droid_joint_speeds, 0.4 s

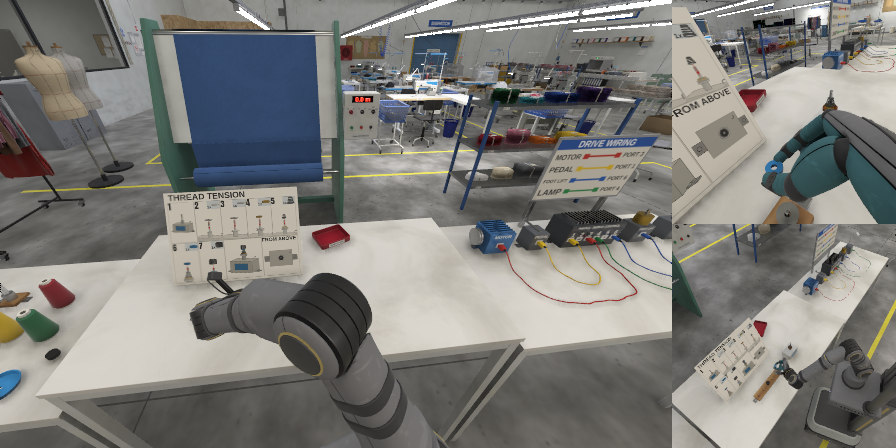R joints -31 26 7 105 107 -66 7, 535 138 101, 77 1 -64, 1 -100 0, 6, tips 13 26 104, 13 51 105, 5 37 55. Torso joints 526. Base. Camera 22 127 636, 77 -30 -57, -37 -93 0

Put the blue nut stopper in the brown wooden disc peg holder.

[-0.32, 0.72, 0.03, -1.01, 0.13, -0.36, -0.18, 1.00, 0.000, 0.000, 0.000, 0.000, 0.000, 0.000, 0.000, 0.000, 0.000, 0.000, 0.000, 0.000, 0.000]
